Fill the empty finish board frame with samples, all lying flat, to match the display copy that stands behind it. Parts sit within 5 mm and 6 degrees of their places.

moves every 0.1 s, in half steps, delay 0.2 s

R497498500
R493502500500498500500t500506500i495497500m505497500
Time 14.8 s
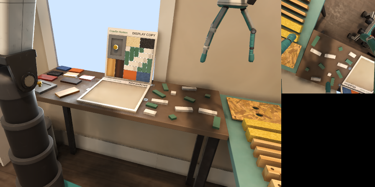C528 R569541401500600500406500535175t500404700i583548700m417548700e539473314

R488510504500496500500t500512500i490494500m510494500
R477520506500494500500t500512500i490494500m510494500
R468532511500492500500t500511500i491495500m509495500
R463542514500490500500t500511500i490495500m510495500
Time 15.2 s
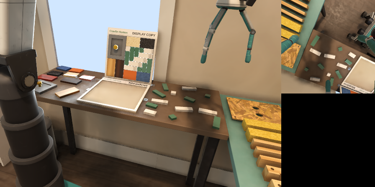C528 R567543401500600500406500533157t500415700i574542700m426542700e539473314

R460548516500490500500t500511500i490495500m510495500
R457552516498490501500t500511500i491495500m509495500
R454552515498490501500t500511500i491494500m509494500
R456552517500490500500t500511500i491494500m509494500
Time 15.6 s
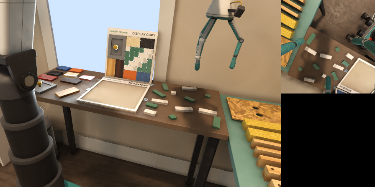C528 R561552404500600499404500527130t500429700i562536700m438536700e540473315

R456552517500490500500t500511500i490494500m510494500
R456552517500490500500t500511500i490495500m510495500
R456552517500490500500t500511500i490494500m510494500
R454552515500490500500t500511500i490494500m510494500
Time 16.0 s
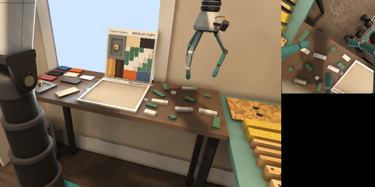C528 R553562407499600499402500521101t500444700i550529700m450529700e541474318

R456552517500490500500t500506499i493496499m507496499
R456552517500490500500t500520497i476486496m524486496
R457552516500490500500t500502500i498499500m502499500
R454552515500490500500t500497501
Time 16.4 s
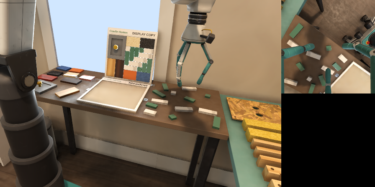C528 R546572410499600498401500515071t500458699i536521699m464521699e544477323

R454550515498492501500
R454550515498492501500
R457552516500490500500t500499500
R457552516500490500500
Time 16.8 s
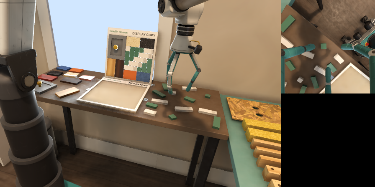C528 R538582413499600497400499509077t500455700i539522700m461522700e546481329

R456552517501490502500
R456552517501490502500
R457552516500490500500
R456552514500490500500
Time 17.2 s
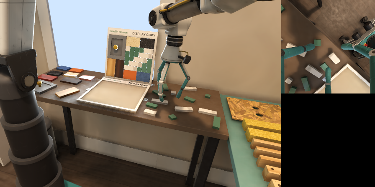C528 R530592417498600497400498503077t500455700i539522700m461522700e548487335

R456552517500490500500
R457552516500490500500
R459548515500490500500
R462542512500490500500
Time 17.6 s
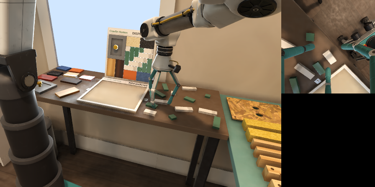C528 R523602420498600496400498496077t500455700i539522700m461522700e550494342

R468534511500490500500e501522526
R476526507500492500500
R483516507500492500500
R490510503
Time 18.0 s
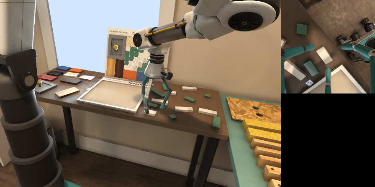C528 R517609422499600496401498490077t500455700i539522700m461522700e550500348

R493504500
hold
hold
hold
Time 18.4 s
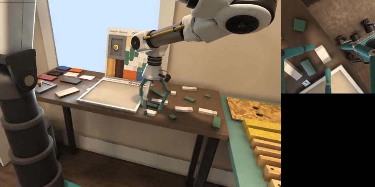C528 R516611422498600495401498488077t500455700i539522700m461522700e550501349

hold
hold
R496494498
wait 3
R497500500
R498510497
R495522493
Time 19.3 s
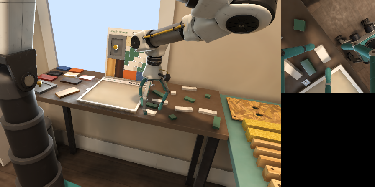C528 R516611422498600495401498488077t500455700i539522700m461522700e550501349

R497526495
R498524497
R499518498
R496512498
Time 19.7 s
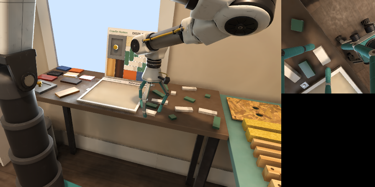C528 R516615422498600495401498488077t500455700i539522700m461522700e550502350

hold
hold
hold
Rt500506500i495497500m505497500
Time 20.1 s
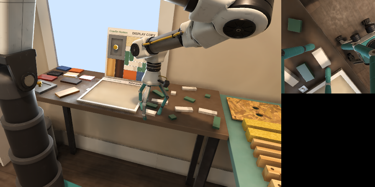C528 R516617421498600495401498488077t500455700i539522700m461522700e550503350

R499498498t500511500i490494500m510494500
Rt500506500i495497500m505497500
Rt500505499i494497499m506497499
Ri496498499m505496499
R497498500t500505499i495497499m506495499
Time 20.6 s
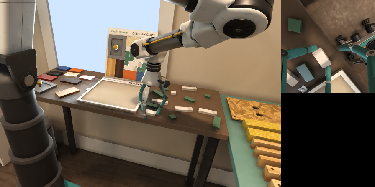C528 R516617421498600495401498488062t500462700i532518700m467519700e550503350

R497494500
R497486500
R497476502
R496466505501498502500m504494499
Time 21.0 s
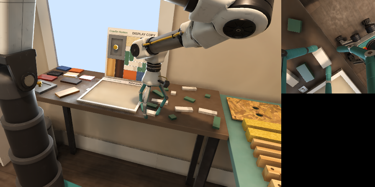C528 R516617421498600495401498488057t500463699i527515698m469519699e550503350

R492464516
R486468532500496500500
R478476552499496498500
R472486574500494500500
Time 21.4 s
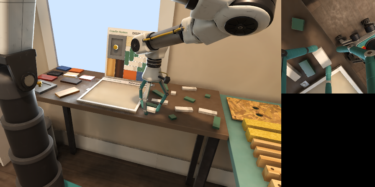C528 R515611423498600496401497487057t500463699i527515698m469519699e550502351

R466494590500494500500
R463496600500494500500e492538592
R463498603
R462496606502494499500
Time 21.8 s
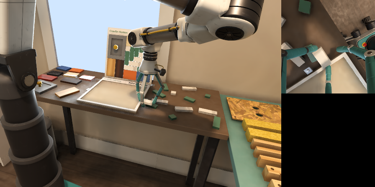C528 R511610437498600495401497484057t500463699i527515698m469519699e549509365

R463496603502494499500
R464496597502494499500
R469498587502494499500
R474496573502494499500
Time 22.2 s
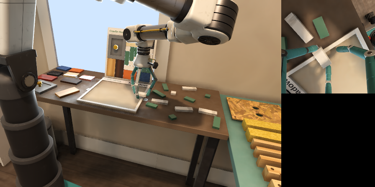C528 R504610456498600495402497480057t500463699i527515698m469519699e545515383

R478498555
R482502537500496500500
R489504523
hold
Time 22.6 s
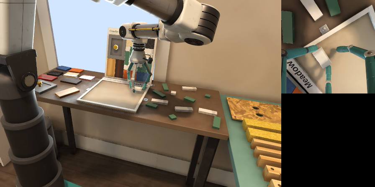C528 R500610469498600495403497477057t500463699i527515698m469519699e541518393

hold
R499496498502500499500
hold
hold
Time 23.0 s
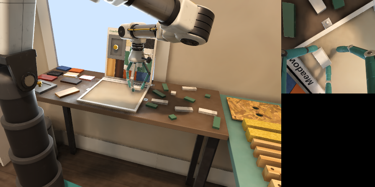C528 R499610471498600495403497476057t500463699i527515698m469519699e540519394

R495506496500502500500
R495512496
R495518496500502500500
R496520498
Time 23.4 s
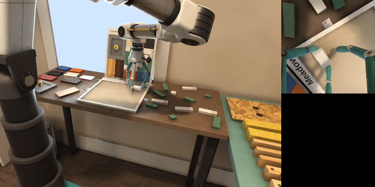C528 R499611471499600495403498477057t500463699i527515698m469519699e540519394

R496520498
R497514500t500503500m502495499
R497508500t500501500m501498500
Rt500499500m500501500
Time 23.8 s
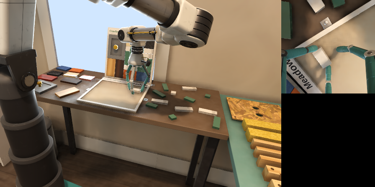C528 R499615471499600495403497477057t500463699i527515698m469519699e539521394

Rt500499500i501501500m499501500
Rt500498500i502501500m498501500
Rt500498500i503502500m497501500
Rt500497500i504502500m497501500
Rt500498500i506503500m498501500
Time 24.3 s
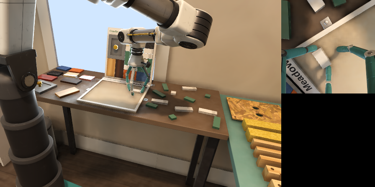C528 R499616471499600495403498477061t500461699i528516698m467520699e539521394

Rt500499500i506503501m499500500
hold
R499496498499500498500
R496492498497498490500i501501500
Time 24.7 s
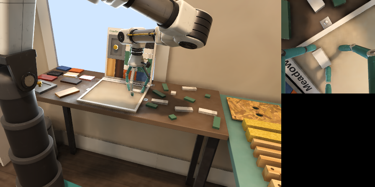C528 R499616471499600495403498477069t500459699i534519699m465521699e539521394

R494486499496498481500
R492486499494498475500
R495486496493500476500
R501492494494500482500
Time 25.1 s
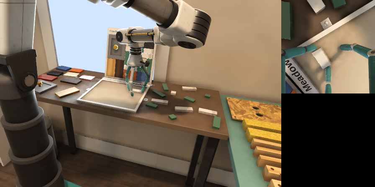C528 R499615471506600494403504476070t500459699i536521699m465521699e537521398

R511494495
R517498493
R519500492
R515500494
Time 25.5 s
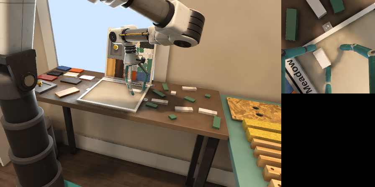C528 R501614470515598491404513476070t500459699i536521699m464521699e536522400

R511498495
hold
hold
R499498498
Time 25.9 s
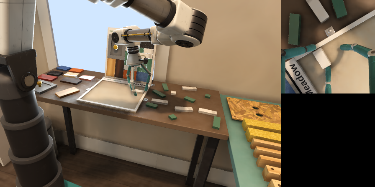C528 R504614469516598491404513476070t500459699i536521699m464521699e537521399

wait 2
R497490500m500499500e502490503
R494480499
R498470497
R502466489501502502500t500503500i498499500m502499500
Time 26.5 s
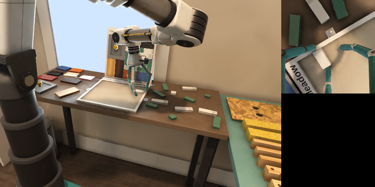C528 R504613469516598491404513476070t500459699i536521699m464521699e538520399

R516466474505506504500t500508500i493496500m507496500
R530472456507510507500t500502500i499499500m501500500
R550484432509512509500t500504499i494496499m506497499
R563494416509514509500t500502500i498499500m502499500
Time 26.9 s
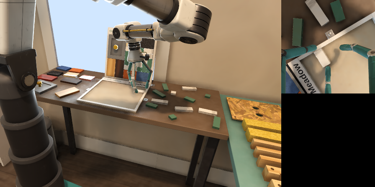C528 R506608466514599492403512478061t500464699i532518699m468518700e542516393

R572502402509514509500t500504500i496498500m504498500
R576502396509514509500t500504501i497498501m504498501
R579500394509512509500t500504500i496498500m504498500
R579500394509512509500i496498499m504497499
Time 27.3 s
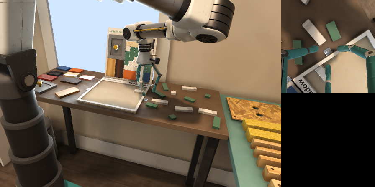C528 R517607451508600497401508487054t500467699i529517699m471517699e549510370

R575498399509514509500t500505499i494497499m506496499
R570498406509514509500t500502500i498499500m502499500
R559506418509514509500t500504499i496498499m504498499
R550516432507512510500t500498501i503502501m497502501
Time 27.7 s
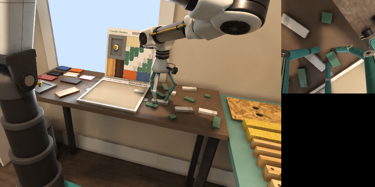C528 R531608433503600502400503496042t500472699i523513699m477513699e550498347

R537518452507512510500
R523514466506510508500
R512506482
hold
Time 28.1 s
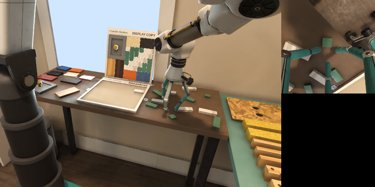C528 R540610422497600507400497504045t500471700i525515699m475514700e549491337

hold
hold
R497510500500502500500
R498522501500504500500
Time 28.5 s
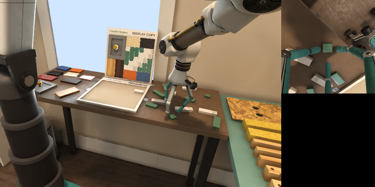C528 R541611420496600508400495505046t500471700i525515700m475515700e549490336

R498528501500504500500
R498526501
R499518498
R498510497
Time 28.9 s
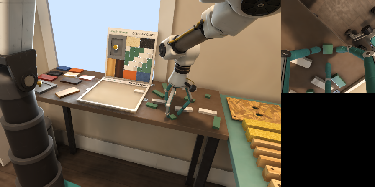C528 R541615421496600508400495507046t500471700i525515700m475515700e549492338

R497504500
hold
hold
Rt500503500i498498500m503498500
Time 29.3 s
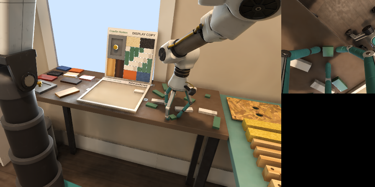C528 R541617421496600508400495508046t500471700i525515700m475515700e549493339

Rt500509500i493495500m508495500
Rt500512500i490494500m511494500
Rt500503499i497498499m503498499
Rt500504498i494497498m505497498
R496490498i495496498
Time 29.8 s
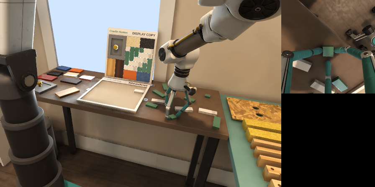C528 R541617421496600508400495508029t500479700i519511700m483510700e549493339

R496482498t500506499i494495499m505497499
R494470502500498500500
R490464507500494500500
R477466524499484498500i496494498
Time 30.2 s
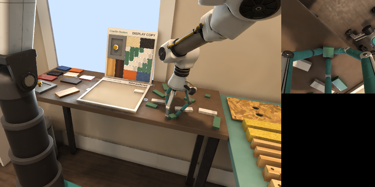C528 R541616420496600508400495507025t500480699i518512699m487507698e549492338

R465472540499476498500
R444482562499470498500
R429490580500466500500
R419496593500466500500e506552584
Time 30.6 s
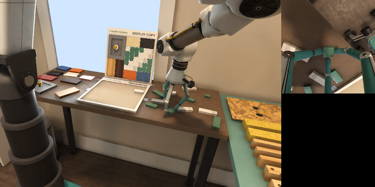C528 R537611425496600507400496497024t500480699i518512699m488507698e550494342

R415498598500466500500e503552596
R413496599499466498500e497550603
R412496600499466498500e491550605
R412496600500466500500e484548608
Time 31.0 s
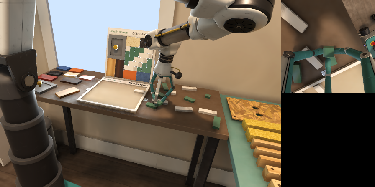C528 R523610442494600506403495476024t500480699i518512699m488507698e550504359

R412498600500464500500e478544610
R417498597502466499500e474534607
R422498590502466499500e471530600
R432496576503466500500i496493498
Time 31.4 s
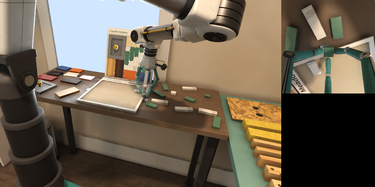C528 R507610461493600504411495455024t500480699i518512699m488507698e546513380

R444498562501466502500
R460500544501470502500
R471504528501476502500
R485504513
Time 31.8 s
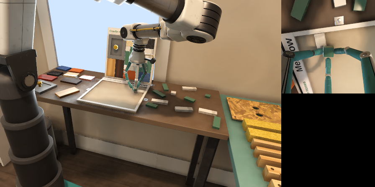C528 R495610474492600503423495437024t500480699i518511699m488507698e541516394

R493500505502494499500
R497498500
hold
hold
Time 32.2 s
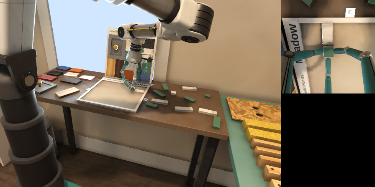C528 R493611477491600502428495430024t500480699i518511699m488507698e540517396

R496500501500502500500
R494504502
R494506502500502500500
R496506501
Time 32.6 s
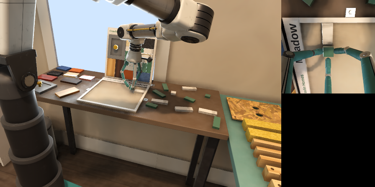C528 R493612477491600503428496431024t500480699i518511699m488507698e540517397

R497510500
R496516498
R499518498
R499514498t500503500i497495499
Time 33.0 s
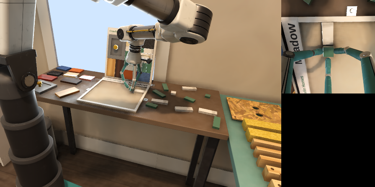C528 R493614478491600503428495431024t500480699i518511699m488507698e539518397

Rt500501500i499498500
R499502498t500499500i501500500
Ri501501500m499501500
Rt500498500i502501500m498501500
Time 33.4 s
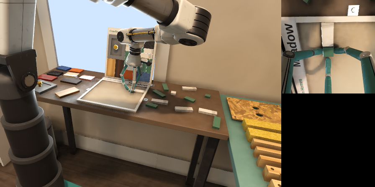C528 R493616478491600503428495431025t500479700i519511700m488507698e539519397

Rt500498500i503501500m497502500
Rt500497500i503502500m497502500
Ri503502500
Ri503502500
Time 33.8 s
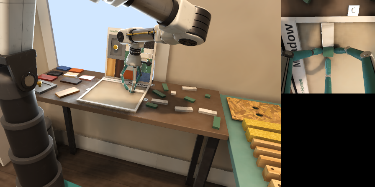C528 R493616478491600503428496431031t500476700i521513699m485508698e539519397

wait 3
R499490498i501500500
R499482498
R503470500500504500500t500501500i499499501m496502501
R508464501499510498500t500498500i501500500m493504501
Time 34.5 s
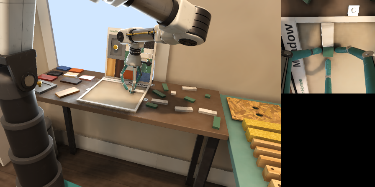C528 R493615478491600503428496431034t500475699i524514699m484509698e539519397

R523460505497520500500t500492500i505502500m489506501
R542464507497528500500m491505501
R567476511496536498500
R588488513496540498500i501501500
